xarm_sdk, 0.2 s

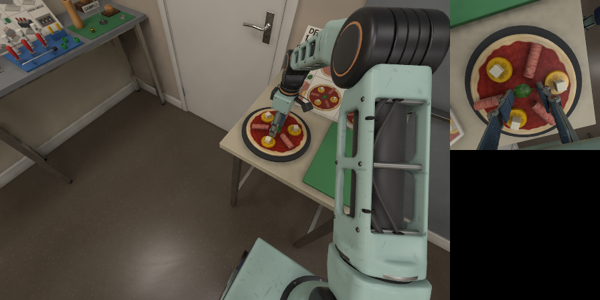R 530 301 45, -1 0 -100, -100 1 1, 54. Base. Camera -22 175 673, 46 31 -83, 56 -83 0
arm.set_servo_cartesian([530.3, 300.5, 45.0, 179.6, -0.3, -90.5])
arm.set_gripper_position(334)
base.move(0.0, 0.0, 0.0)

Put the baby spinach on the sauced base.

arm.set_servo_cartesian([530.5, 300.4, 45.2, 179.6, -0.3, -90.5])
arm.set_gripper_position(426)
